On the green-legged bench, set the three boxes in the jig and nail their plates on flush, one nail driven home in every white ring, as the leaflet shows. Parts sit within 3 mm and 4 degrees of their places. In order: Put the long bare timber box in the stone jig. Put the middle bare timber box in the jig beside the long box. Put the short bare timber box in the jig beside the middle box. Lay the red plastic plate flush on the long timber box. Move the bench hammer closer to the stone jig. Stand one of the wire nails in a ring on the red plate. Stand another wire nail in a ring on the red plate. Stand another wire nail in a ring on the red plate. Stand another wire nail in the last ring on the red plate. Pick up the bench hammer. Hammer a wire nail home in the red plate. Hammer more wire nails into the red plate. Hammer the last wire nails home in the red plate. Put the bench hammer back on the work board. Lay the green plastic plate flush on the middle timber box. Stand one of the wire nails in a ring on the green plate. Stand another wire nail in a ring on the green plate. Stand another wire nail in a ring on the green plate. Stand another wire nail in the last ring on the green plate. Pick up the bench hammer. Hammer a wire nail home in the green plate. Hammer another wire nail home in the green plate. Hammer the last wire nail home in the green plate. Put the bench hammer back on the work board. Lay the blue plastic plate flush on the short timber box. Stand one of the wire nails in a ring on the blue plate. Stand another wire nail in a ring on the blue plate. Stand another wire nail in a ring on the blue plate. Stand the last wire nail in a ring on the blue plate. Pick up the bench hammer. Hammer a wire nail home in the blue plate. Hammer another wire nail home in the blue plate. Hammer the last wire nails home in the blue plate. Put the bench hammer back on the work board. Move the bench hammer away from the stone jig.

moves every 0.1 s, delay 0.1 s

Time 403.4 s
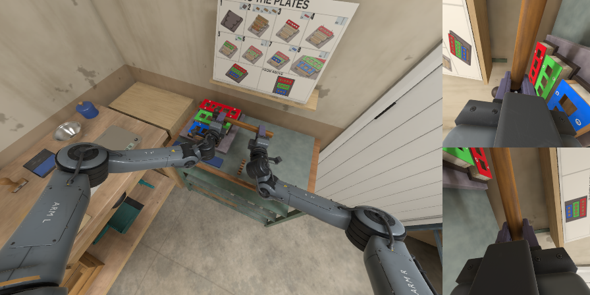C559 R546640359521513597513401510028e598612254 L502636376530514594487599489024e414590288 E508558

R495517497496501493500 L494532497496500492500e502518496
R491548480485500473500 L489601482485500472500e507559486
R497518489495500492500 L497535488496500491500e503519496
R506464513513500523500 L508423511513499522500e499454512
R504478513506500511500 L504460512504500510500e496478506
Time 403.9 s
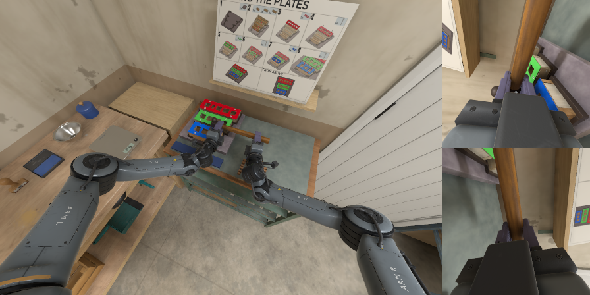C559 R544647357522515596506401514029e594614255 L500647374532514594495599487024e415596287 E508558

R495530492489500480500 L493569492488500479500e502543488
R495528484493500487500 L494555484493500486500e504531493
R504474504511500520500 L505440502511500518500e499462510
R505471515509500515500 L506445513507500515500
R497518500492500485500 L496548500491500484500e502533491
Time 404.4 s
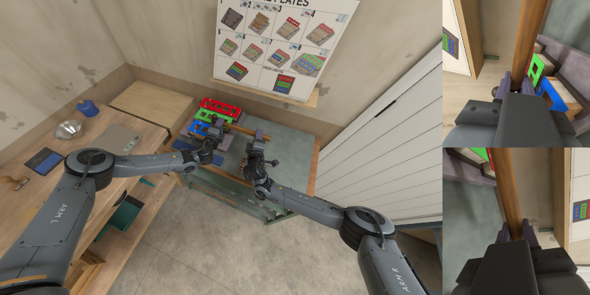C559 R545640360521510597520402506029e596614255 L502632376530512595482598493024e414587289 E508558

R494532485490500483500 L493568485490500482500
R501486497507500513500 L503465495507500512500e499476506
R506467515510500519500 L507434511510500519500e497460511
R500505506496501492500 L500521505496500491500e501517495
R495534487488500480500 L493575488489500479500e506546489
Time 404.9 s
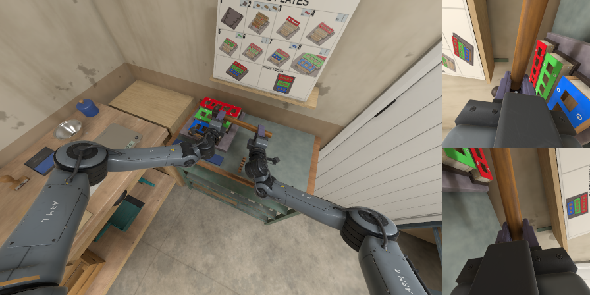C558 R545641361521511597516402508029e595615254 L502634377530513595484598491025e414593287 E508558

R499500492502500506500 L500492490503500505500e500492502
R506465513513500522500 L507429509511500522500e497455512
R502495509500500499500 L503498508499500497500e500503499
R495533489488500478500 L493575491488500477500e505548488
R497508490499500499500 L498512489500500499500e501505499
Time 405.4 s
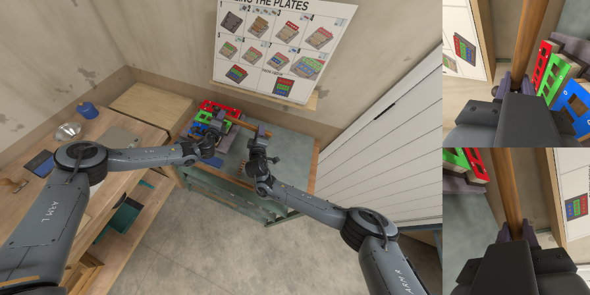C558 R545646359522515596506401514029e594616253 L501645376531516594494599486025e415599284 E508558

R505467509513501522500 L506430507512500522500e498456512
R503492508502500502500 L503490507501500500500e500496501
R496530491488500479500 L494571492488500477500e503545487
R498515486494500491500 L496533486495500491500e500518495
R505474501507500513500 L503453500506500513500e495470508
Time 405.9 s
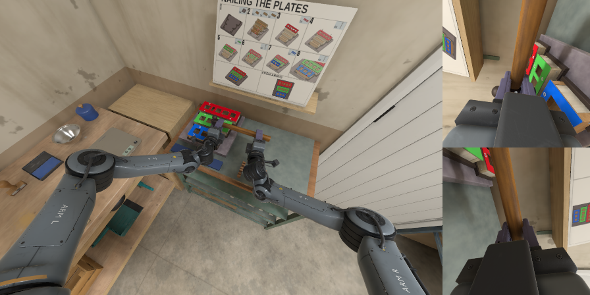C559 R544648356523516596501401516029e594615254 L500650374532514594501599485025e415597286 E508558

R508470512507500512500 L506449511506500511500e495472507
R505484511
L499498501
L498501496500500500500
L499499500
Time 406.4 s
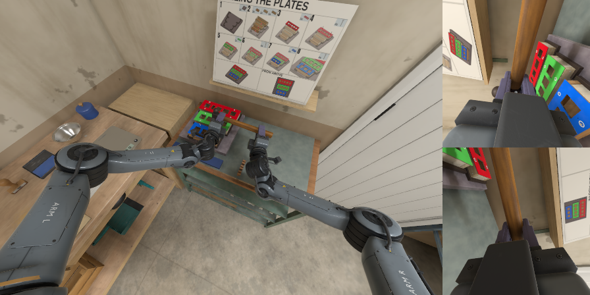C559 R546640359521513597513401510028e597614253 L502636376530514594487599490024e414590288 E508558

hold
hold
hold
hold
hold
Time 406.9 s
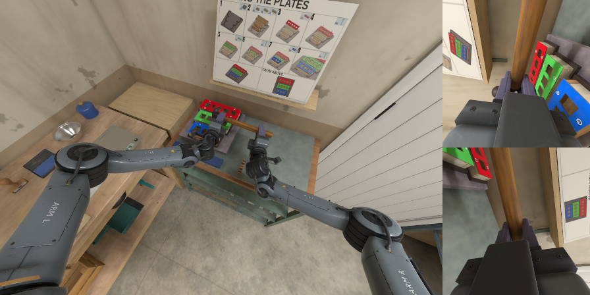C559 R546640359521513597513401510028e597614254 L502636376530514594487599490024e414590288 E508558

R502492507505500508500 L501478506505499507500
R501492509507500511500 L501473506506499510500
R495522495495500492500 L495538495495500491500e503520496
R491546481485501475500 L490596482485500474500e505554486
R497512492497500495500 L498523491497500494500e502513497
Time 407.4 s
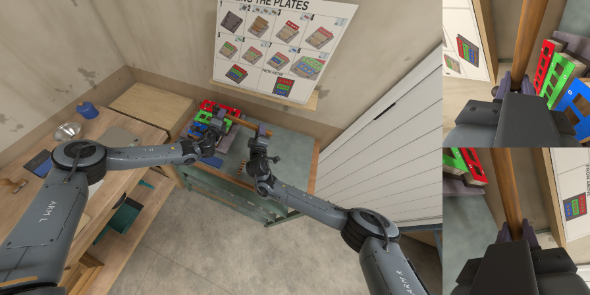C559 R545642360521512597514401509028e596615253 L501638377530514594486599490024e414591287 E508558

R506465513513500522500 L507429511512500521500e497458511
R503489508503500505500 L503482507501500503500e497491502
R495530490489500480500 L493569490488499479500e504543488
R497511491497500496500 L497522489498500496500e503511498
R506468509512501522500 L506430506512500521500e498457512
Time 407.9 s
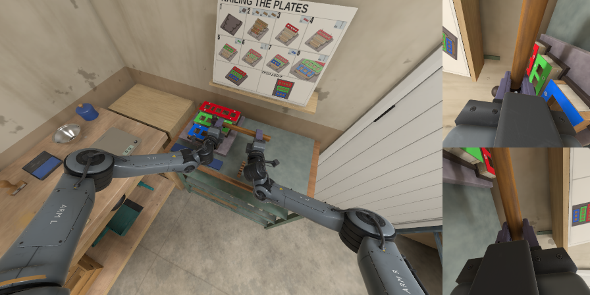C559 R544649357522516596502401516029e594616253 L500650374531514594499599485025e415596287 E508558

R503488509503501504500 L504482508501500503500e497490502
R496528493489500480500 L494567494489500479500e503544488
R497511491498500496500 L497521490498500496500e501512497
R505469507512500522500 L506430505512500521500e497456511
R502489508503500505500 L503482507502500504500e498489502
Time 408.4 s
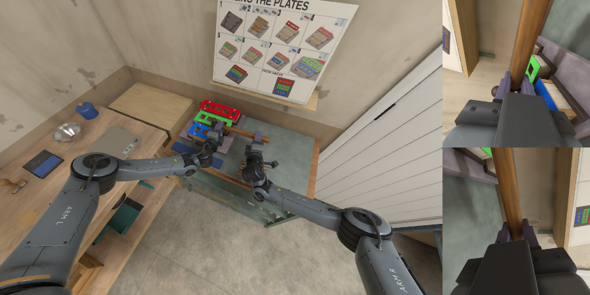C559 R544647357522515596506401514028e594616254 L500647374530515594494599486024e415596287 E508558

R496529493489500480500 L494568494488500478500e503544488
R497517486493500489500 L496540486494501489500e501523494
R505476499506500512500 L503456498506500511500e495472507
R507469512508500513500 L505448510506499511500
R506482512 L504473512503500504500
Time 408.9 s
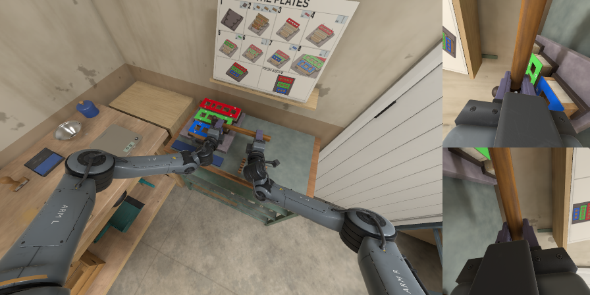C559 R545644357521515597509401513028e596615254 L501642374530515594491599487024e414592288 E508558

hold
hold
hold
hold
hold
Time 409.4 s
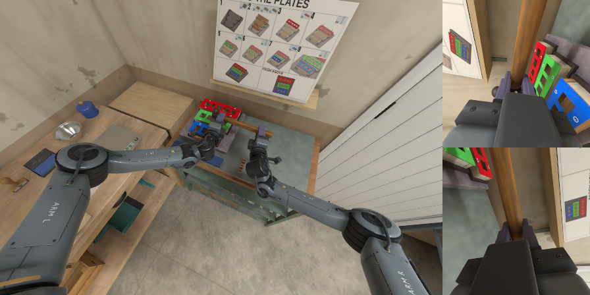C559 R546640359521513597513401510028e597615253 L502636375530514594487599490024e414590288 E508558

hold
hold
R502502500500500500500 L500504500500500499500
R503505500499500498500 L500510500499500497500
R504509498498501496500 L501519499497500495500
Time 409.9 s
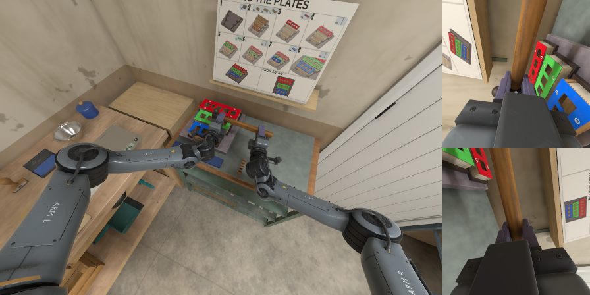C559 R546641359521513597512401510028e597615253 L502637375530514594488599489024e414590288 E508558

R504512497497501495500 L502524498496500494500
R503511498498500496500 L501521498497499495500
R503509499499500498500e500498501 L500515499498499496500
R502507500e499499501 L500510501
R501505501 L499507502500500499513
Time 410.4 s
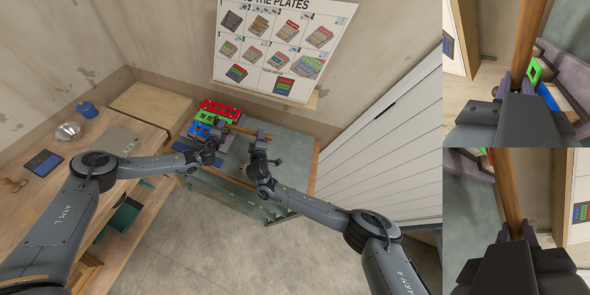C559 R547646358521516596503401515028e597615253 L503648374531516594497599484024e416597287 E508558

hold
L499501501
hold
R501499501
hold
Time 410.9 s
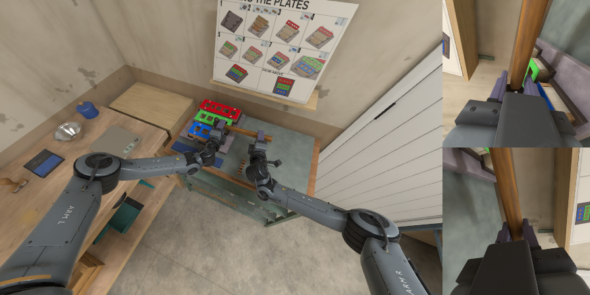C559 R547648358522516596503401516028e597615253 L503649374531516594497599484037e417599286 E508558

R501499500501501501500
L500501503500501500500
L501501505500502500500
L501501505500502499500
L501501504500502499500
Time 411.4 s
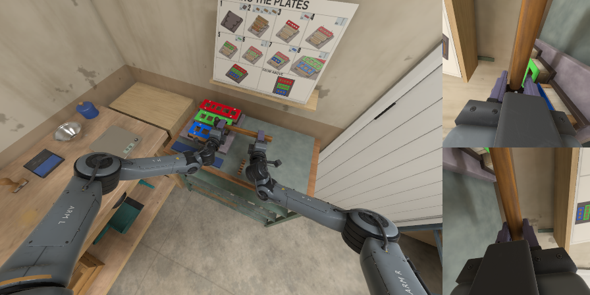C559 R547648358522516596503401515029e596615253 L503650376534516593498599484037e417599286 E508558

hold
L500500502
L500499502500499500463
hold
hold
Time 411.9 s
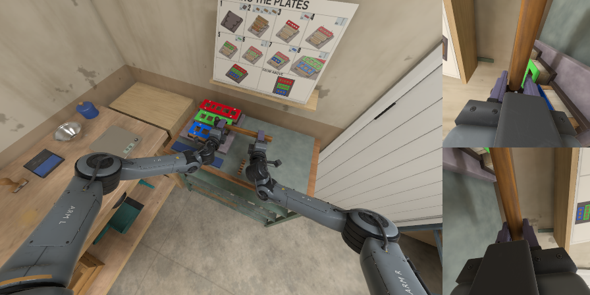C559 R547648358522516596503401515028e596615253 L504650376535516593497599484037e418599286 E508558

hold
hold
hold
hold
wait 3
R501491500 L499493500e497493502
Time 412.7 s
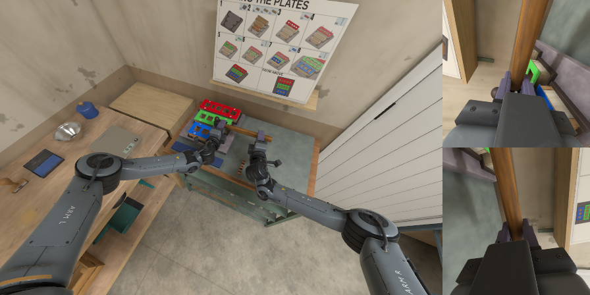C559 R547648358522516596503401515028e596615253 L504650376534515593498599484024e418599286 E508558

R500482501 L498483500e493487503
R496472504501499502500 L494470503500499501500
R489468508502499504500 L487464507501499502500
R474482515503499506500 L472474514503499504500
R461499522504499507500 L458489520503499505500
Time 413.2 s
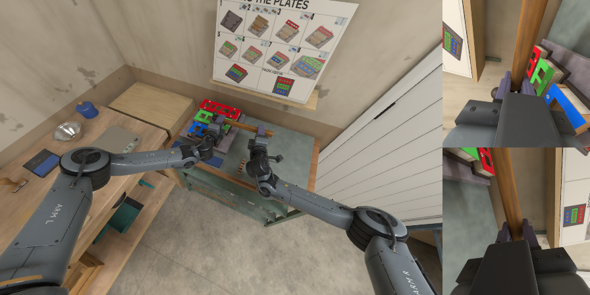C559 R543637360520515597505401515028e595613256 L500637378533516593496599485024e410591287 E508558

R458507521504499507500 L456497520503499505500e482491496
R465506517503499506500 L464498518503499504500e488492497
R478504512502500505500 L477498513502499503500
R488503507502500504500 L486498508502499502500
R495501503 L493499504
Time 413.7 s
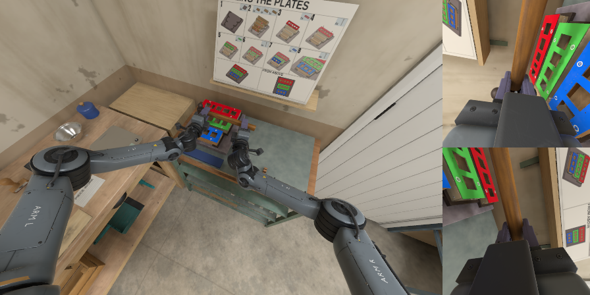C559 R526640369518512598512401510029e578617260 L482637386531514594488599489024e403588285 E508558

hold
hold
hold
hold
R500487504504500508500 L500476504504499506500
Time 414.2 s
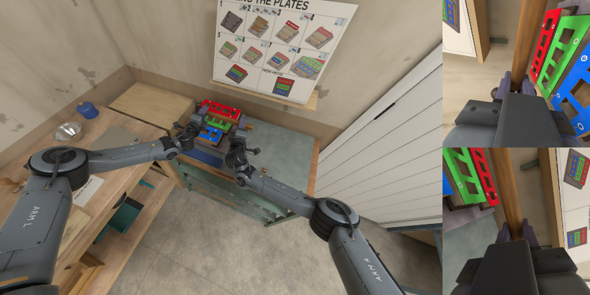C559 R525640370518512598513401510029e577617260 L481637387531514594488599489024e403588285 E508558

R499482505505500510500 L500466505505499508500
R494509495495500493500 L495525496496500491500e499513496
R492537484487500479500 L491580485488500477500e505543492
R498509494499500499500e500500501 L499514493499500498500e501506499
R505467514513500523500 L508427513512500522500e497458508
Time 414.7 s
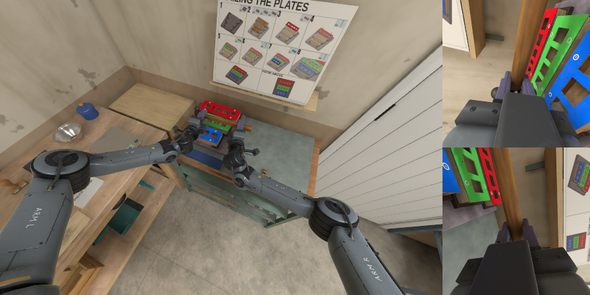C559 R523644368520516597502401516029e576617260 L479646385532516593499599484024e403593283 E508558

R501489510503500506500 L503481509502500504500e499492501
R493535489488500479500 L493575489488500477500e506546491
R496519487496500493500 L498535485496500492500e503518498
R505468509513500524500 L508426506512500523500e496457510
R504478514507500512500 L506458513505500511500e497477504
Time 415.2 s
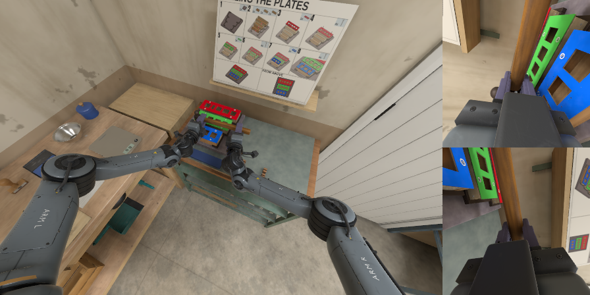C559 R523643368518514597511401512029e577616262 L479640385530514594490599488024e402585286 E508558

R495527495490500481500 L495563495489500479500e505540492
R495531483491500484500 L495563482491501484500e504535494
R503482500508500516500 L506455497508501515500e497470506
R506465518511500520500 L508431515510500519500
R499505507497500493500 L500519506496500491500
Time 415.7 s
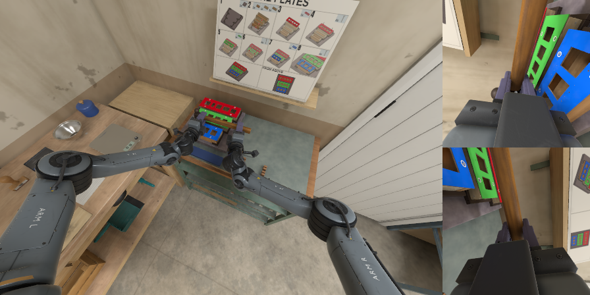C559 R524639370518511598518402507029e576616262 L480633387530513595483598492024e402584286 E508558

R494538484488500478500 L493582484488500477500e507549491
R499506489500500502500 L501505487501500501500e502499502
R506461515514500525500 L508421512512500525500e495452510
R503485514504500505500 L504475513503500504500e499489502
R494535490487500477500 L493578490487500476500e507548491
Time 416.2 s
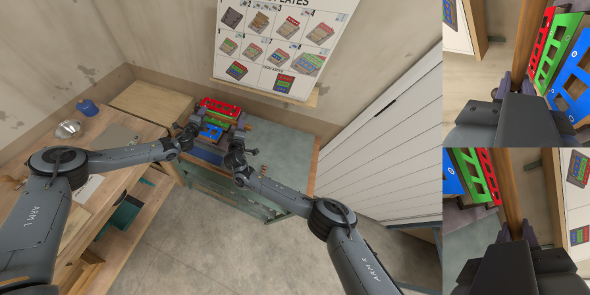C559 R524637371517509598520402505029e576617260 L481629388529512595481598494024e403586285 E508558

R496525483493500489500 L496548482494501489500e502526495
R505471506511500522500 L508433503511501520500e495460508
R505471517509500516500 L507442515508500515500e497467507
R497517500493500486500 L497544500492500484500e505529495
R494537482489500480500 L493576482489500480500
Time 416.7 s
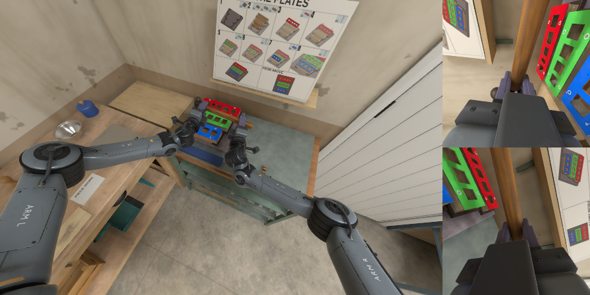C559 R524639371517510598519402507029e576618260 L481631388530513595482598493024e402585285 E508558

R501494494505500509500 L503480492504500508500
R507463517512500523500 L508425514510500523500e494453509
R501494510500500499500 L502495509500500498500e501500501
R494538486487500476500 L492582487488500476500e507550490
R498517486496500495500 L498528485497500494500e503514498
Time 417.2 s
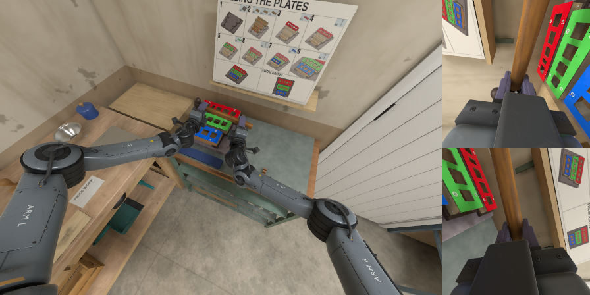C558 R524641371518512598513401509029e576618259 L480636388530514594487599490025e403588283 E508558

R506465511513501525500 L508422508512500523500e495453510
R504478515506500511500 L505457514506500510500e497478505
R495528494490500481500 L494565495489500479500e506542492
R495532482491500485500 L494564482491500484500e505536493
R503482500508500516500 L505454498508500515500e497471506
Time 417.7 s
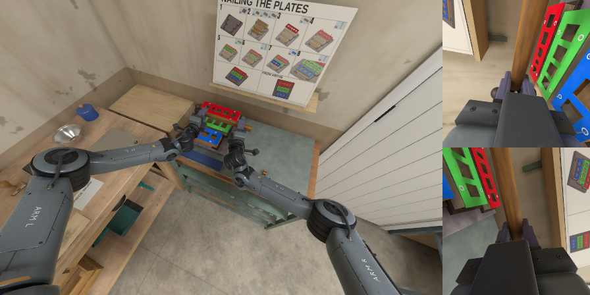C558 R522648368519517597501401517029e574619259 L479649385532515594500599484025e404595282 E508558

R507466517511500519500 L507434514510500519500e495461508
R499506505497501492500 L499521505496500490500e502517497
R495538483487500477500 L492581484487500476500e506548490
R501509484497500497500 L499518484497500496500e500507498
R508472506508500515500 L504453504506500515500e493468506
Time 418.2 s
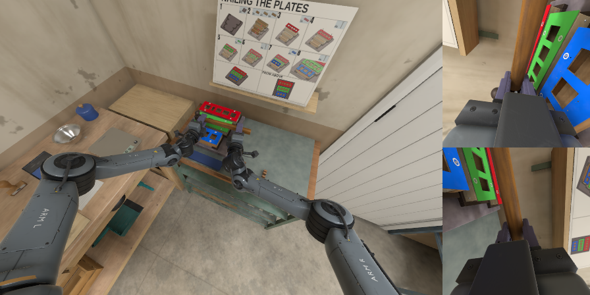C559 R523648367519517597501401517029e575619259 L479649385532515593501599484025e404596283 E508558

R507472515507500511500 L505452514506500510500
hold
hold
R501502496
hold
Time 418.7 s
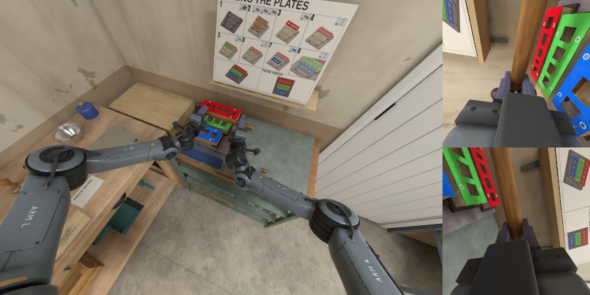C559 R524640369517512598513401510028e578618260 L480636386530514594487599489024e403587285 E508558

hold
hold
hold
hold
hold
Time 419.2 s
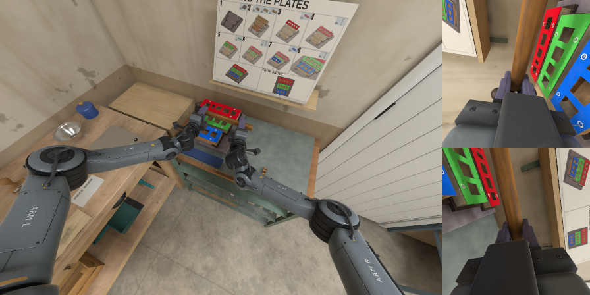C559 R524640369517512598513401510028e578618260 L481636386530514594487599489024e403587285 E508558

R501489508505501509500 L501474507505500507500
R501486511507500512500 L502465508507499511500
R496516497496500493500 L496531496496499491500e503518497
R492548480485501473500 L490600481485500472500e508556489
R497519488495500492500 L497537487495501491500e502519496
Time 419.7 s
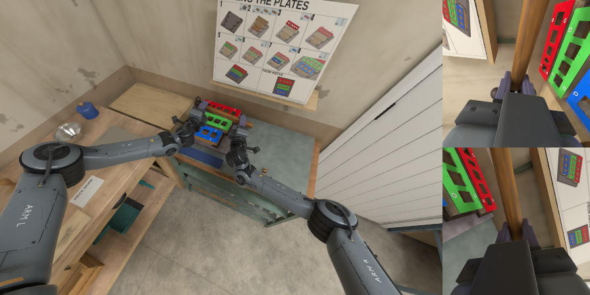C558 R523644369518514597508401513029e575619259 L479643386530515594493599487024e404595283 E508558

R505464514513500524500 L508424512512500522500e495454508
R504474516507500513500 L505450514506499512500
R495525494490500483500e497499502 L495558494490500481500e504537492
R495534481490500482500e497500502 L493571481490501481500
R503486499507500512500 L504465496507500512500e498478505
